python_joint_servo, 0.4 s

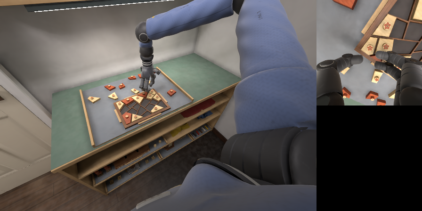R joints 118 45 -128 106 -69 13 23, 747 -342 891, 0 0 -100, -56 83 0, 29, tips 0 -27 159, 15 25 160, -15 25 160. Torso joints 617. Base. Camera 125 -48 1433, 59 -35 -73, -51 -86 0
arm.servo_j([2.054, 0.794, -2.231, 1.852, -1.196, 0.232, 0.397])
arm.gripper.move(0.029)
arm.move_thumb(0.000, -0.027, 0.159)
arm.move_index(0.015, 0.025, 0.160)
arm.move_middle(-0.015, 0.025, 0.160)
torso.move(0.617)
base.move(0.000, 0.000, 0.000)

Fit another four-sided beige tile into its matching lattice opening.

arm.servo_j([1.993, 0.723, -2.230, 1.585, -1.198, 0.295, -0.143])
arm.move_thumb(0.000, -0.027, 0.158)
arm.move_middle(-0.015, 0.024, 0.160)
torso.move(0.619)
